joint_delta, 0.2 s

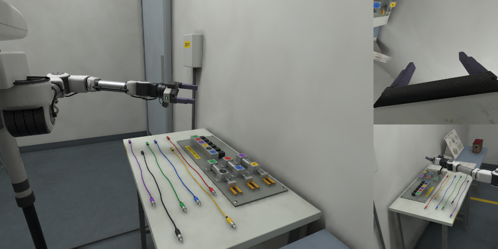R joints -90 97 91 116 -9 4 -68, 807 122 1162, 86 -50 -6, 49 81 32, 110. Torso joints 675. Base. Camera 430 -699 1335, 37 87 -33, 92 -38 1

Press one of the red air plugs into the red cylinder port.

R526487492516413435479500 B500500500
